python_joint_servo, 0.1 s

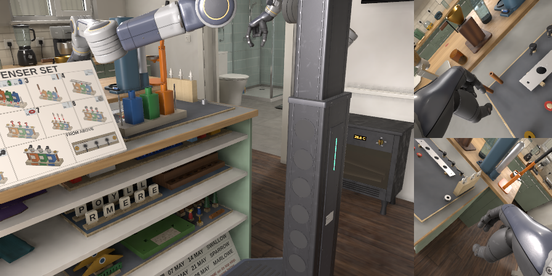R joints 92 70 -57 113 83 -91 -2, 388 -375 1146, 0 0 -100, 97 26 0, 34, tips 15 22 124, 24 72 126, 6 71 125, -10 40 66, -21 39 59. L joints 44 76 -74 59 70 -59 0, 673 301 1039, 0 0 -100, -98 21 0, 12, tips 15 -28 124, 16 -66 125, 7 -43 73, -10 -40 65, -21 -39 59. Torso joints 662. Base. Camera -580 916 1247, 67 -67 -32, -71 -70 -3
right.servo_j([1.609, 1.216, -0.988, 1.975, 1.457, -1.581, -0.042])
right.gripper.move(0.034)
right.move_thumb(0.015, 0.022, 0.124)
right.move_index(0.024, 0.072, 0.126)
right.move_middle(0.006, 0.071, 0.125)
right.move_ring(-0.010, 0.040, 0.066)
right.move_little(-0.021, 0.039, 0.059)
left.servo_j([0.763, 1.330, -1.285, 1.037, 1.218, -1.037, 0.005])
left.gripper.move(0.012)
left.move_thumb(0.015, -0.028, 0.124)
left.move_index(0.016, -0.066, 0.125)
left.move_middle(0.007, -0.043, 0.073)
left.move_ring(-0.010, -0.040, 0.065)
left.move_little(-0.021, -0.039, 0.059)
torso.move(0.662)
base.move(0.000, 0.000, 0.000)

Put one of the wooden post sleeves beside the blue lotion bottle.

right.move_little(-0.021, 0.039, 0.058)
left.servo_j([0.646, 1.350, -1.288, 0.869, 1.123, -0.993, 0.162])
left.gripper.move(0.017)
left.move_thumb(0.015, -0.025, 0.124)
left.move_index(0.015, -0.069, 0.125)
left.move_middle(0.006, -0.043, 0.074)
left.move_ring(-0.010, -0.040, 0.067)
